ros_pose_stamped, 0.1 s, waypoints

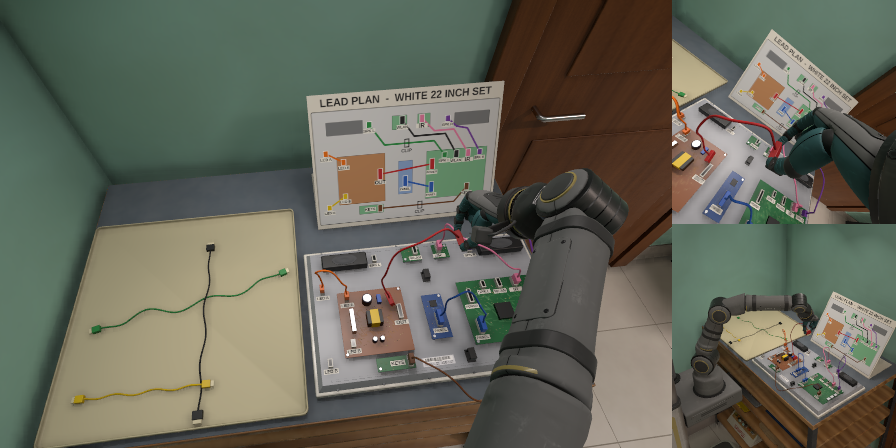R 476 -203 1097, -4 18 -98, 100 -4 -5, 13, tips 13 22 105, 13 57 105, 6 38 53. Base. Camera 159 35 1601, 58 -7 -81, -13 -99 0
pose: {position: {x: 0.4761, y: -0.2025, z: 1.0969}, orientation: {x: -0.719, y: -0.689, z: -0.049, w: 0.079}}
gripper: {position: 0.0127}
thumb: {thumb_x: 0.0129, thumb_y: 0.0221, thumb_z: 0.1046}
index: {index_x: 0.0133, index_y: 0.0568, index_z: 0.1050}
middle: {middle_x: 0.0056, middle_y: 0.0380, middle_z: 0.0525}
base: {forward: 0.0000, left: 0.0000, turn_left: 0.000}

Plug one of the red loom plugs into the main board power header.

pose: {position: {x: 0.4709, y: -0.2289, z: 1.0406}, orientation: {x: -0.698, y: -0.664, z: -0.175, w: 0.203}}
gripper: {position: 0.0000}
thumb: {thumb_x: 0.0133, thumb_y: 0.0331, thumb_z: 0.1014}
index: {index_x: 0.0146, index_y: 0.0456, index_z: 0.1021}
middle: {middle_x: 0.0057, middle_y: 0.0380, middle_z: 0.0525}
base: {forward: 0.0000, left: 0.0003, turn_left: 0.000}
